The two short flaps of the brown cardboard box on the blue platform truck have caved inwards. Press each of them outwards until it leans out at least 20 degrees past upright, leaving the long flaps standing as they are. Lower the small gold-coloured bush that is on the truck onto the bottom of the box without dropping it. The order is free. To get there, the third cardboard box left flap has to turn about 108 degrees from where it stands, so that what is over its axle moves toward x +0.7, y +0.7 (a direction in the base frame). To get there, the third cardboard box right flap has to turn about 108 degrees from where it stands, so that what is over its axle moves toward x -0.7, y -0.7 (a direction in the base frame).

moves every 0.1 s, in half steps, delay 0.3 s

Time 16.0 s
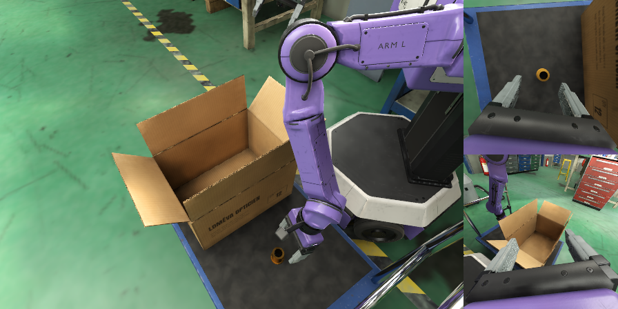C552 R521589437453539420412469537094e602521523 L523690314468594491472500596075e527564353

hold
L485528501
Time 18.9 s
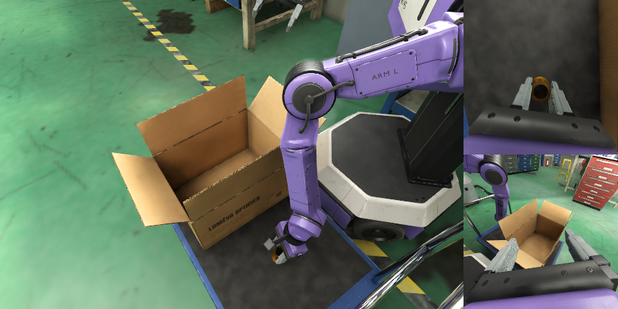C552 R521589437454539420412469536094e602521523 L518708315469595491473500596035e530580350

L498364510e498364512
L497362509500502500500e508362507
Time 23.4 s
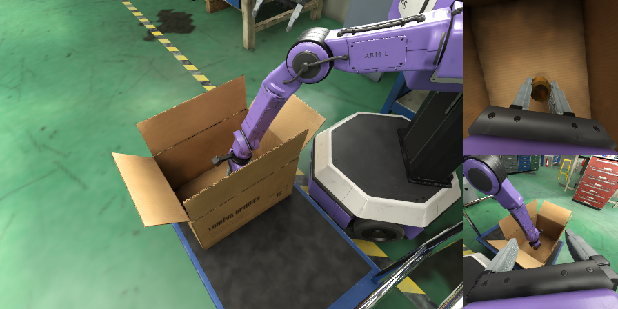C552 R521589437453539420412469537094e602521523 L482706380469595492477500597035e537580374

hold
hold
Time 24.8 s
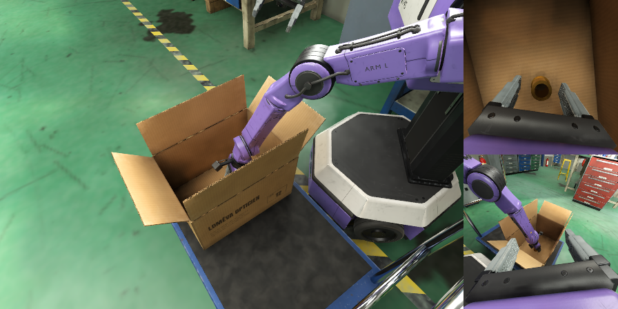C552 R521589437454539420412469536094e602521523 L482710380469595492477500597076e537584372

L488362493499500502500
L480362491499500502500
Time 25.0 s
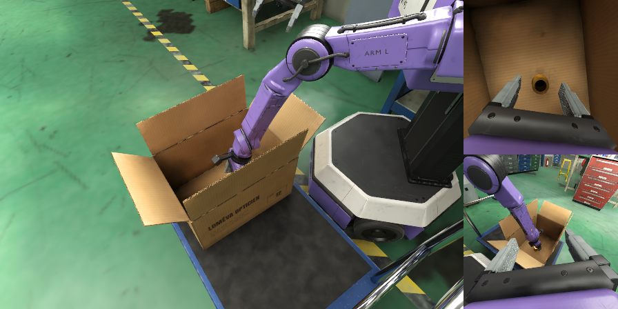C552 R521589437454539420412469536094e602521523 L482698380468594493477500597076e535568378

L474364488499500502500
L471364487499500502500e507382464
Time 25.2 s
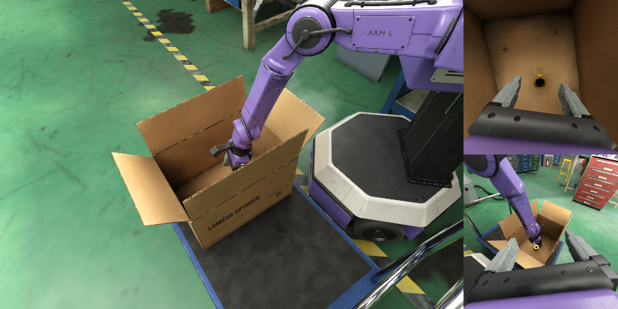C552 R521589437454539420412469536094e602521523 L482689380467594493477500597076e535562379

L467366486499500502500e510390455
L463366484499500504500e511400447
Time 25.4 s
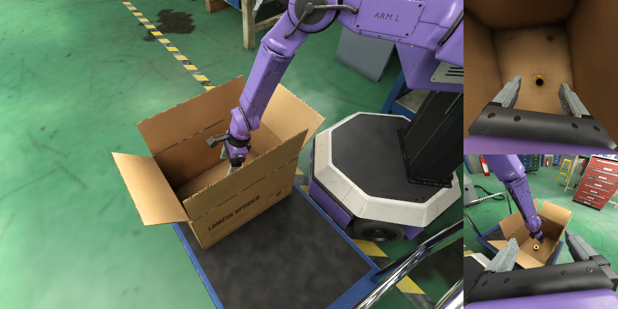C552 R521589437454539420412469536094e602521523 L480678379466594492477500597076e535551379

L457368484e513406435
L453368483499502504500
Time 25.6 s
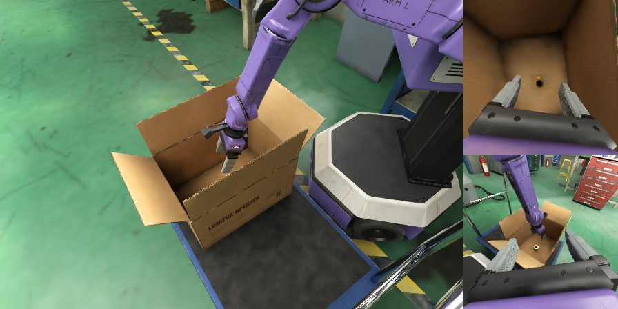C552 R521589437454539420412469536094e602521523 L478666378465593492477500597076e536541376

L450368480
L448370479499500502500
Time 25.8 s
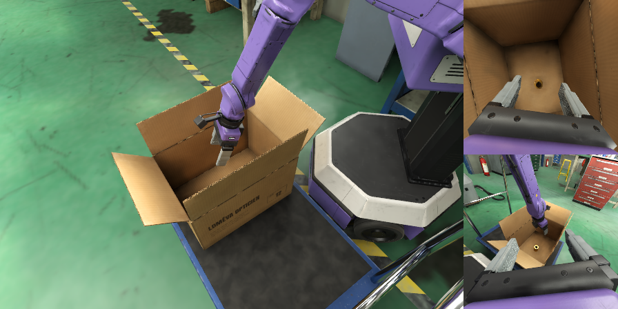C552 R521589437454539420412469536094e602521523 L475655376464593492477500597076e537532373

L456394482499500502500
L472436490
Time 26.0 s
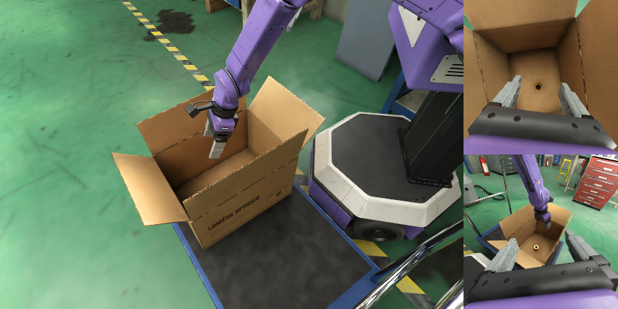C552 R521589437454539420412469536094e602521523 L471644375463593491477500597076e538524367

L489474496
hold
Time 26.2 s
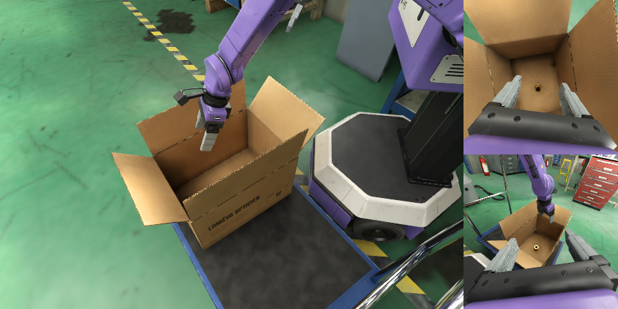C552 R521589437454539420412469536094e602521523 L467632373463592491477500597076e539518360

hold
hold
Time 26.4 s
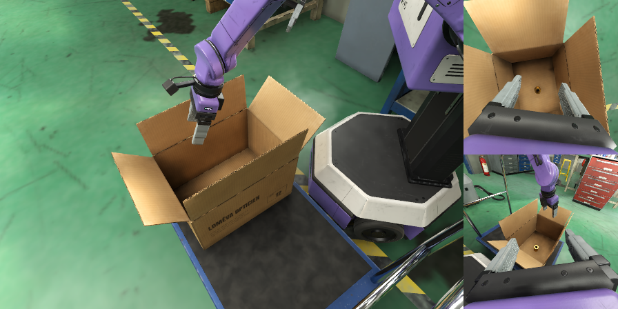C552 R521589437454539420412469536094e602521523 L464625371462592491477500597076e540515356

hold
hold
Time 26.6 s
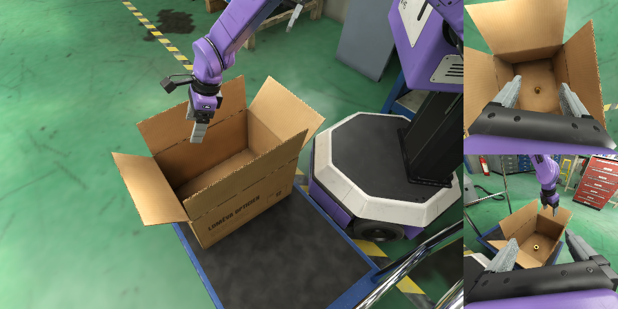C552 R521589437453539420412469537094e602521523 L464624371462592491477500597076e541515356

hold
hold
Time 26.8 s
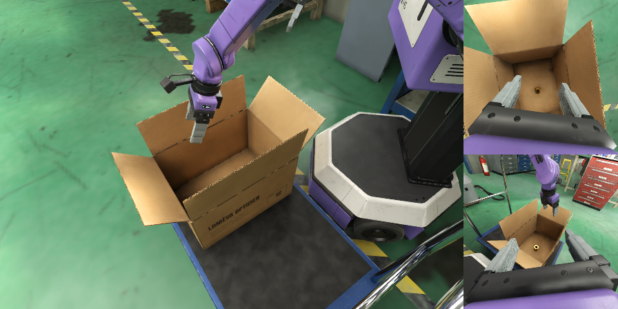C552 R521589437453539420412469537094e602521523 L464624371462592491477500597076e541515356

hold
hold
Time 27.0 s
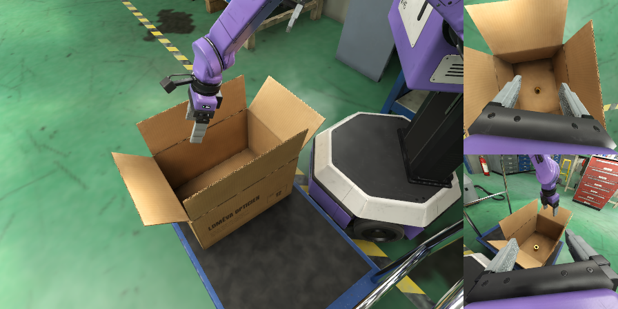C552 R521589437453539420412469537094e602521523 L464624371462592491477500597076e541515356

hold
hold
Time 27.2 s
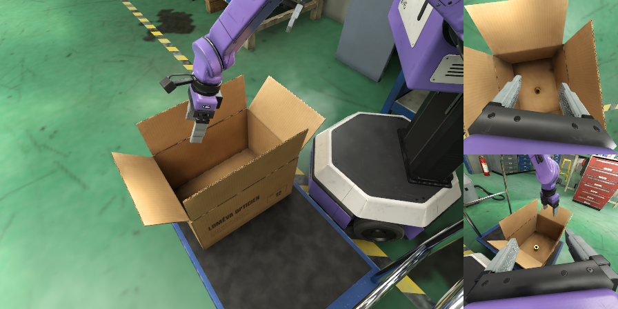C552 R521589437453539420412469537094e602521523 L464624371462592491477500597076e541515356

done
